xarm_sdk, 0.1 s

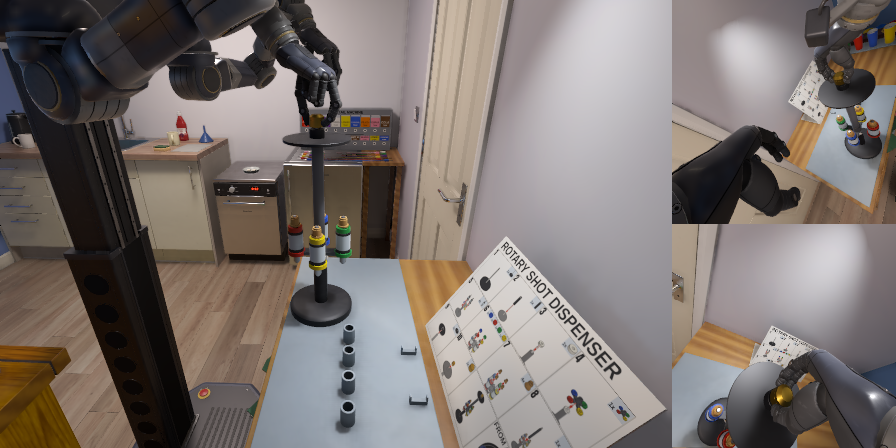R 422 -32 476, 0 0 -100, 95 -32 0, 23, tips 14 27 124, 23 64 125, 6 66 125, -10 43 56, -22 42 51. L 410 218 532, 0 0 -100, -82 57 0, 44, tips 15 -17 124, 23 -76 125, 7 -76 125, -10 -40 66, -22 -39 60. Base. Camera 485 -734 565, -3 91 -42, 100 4 0
right.set_servo_cartesian([422.5, -31.9, 476.4, 180.0, -0.1, 71.0])
right.set_gripper_position(204)
right.move_thumb(13.9, 27.2, 124.3)
right.move_index(23.3, 64.4, 125.3)
right.move_middle(6.4, 66.0, 124.6)
right.move_ring(-10.3, 42.7, 55.6)
right.move_little(-21.8, 41.7, 50.6)
left.set_servo_cartesian([410.0, 217.7, 532.0, -179.9, 0.2, -124.6])
left.set_gripper_position(389)
left.move_thumb(14.7, -17.2, 124.4)
left.move_index(23.4, -76.0, 125.4)
left.move_middle(6.6, -76.3, 125.3)
left.move_ring(-9.9, -39.9, 66.2)
left.move_little(-21.6, -38.7, 59.6)
base.move(0.0, 0.0, 0.0)

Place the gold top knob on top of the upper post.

right.set_servo_cartesian([420.7, -33.9, 474.9, 180.1, 0.2, 70.4])
right.set_gripper_position(71)
right.move_thumb(14.2, 38.6, 121.2)
right.move_index(22.7, 61.7, 124.1)
right.move_middle(5.7, 57.0, 121.4)
right.move_ring(-10.5, 42.6, 55.6)
right.move_little(-21.3, 41.7, 50.7)
left.set_servo_cartesian([409.5, 216.0, 532.4, -179.9, 0.3, -124.6])
left.move_thumb(14.5, -17.4, 124.4)
left.move_index(23.3, -76.0, 125.4)
left.move_middle(6.6, -76.0, 125.3)
left.move_ring(-10.0, -39.8, 66.2)
left.move_little(-21.3, -38.7, 59.6)
base.move(0.0, 0.1, 0.0)
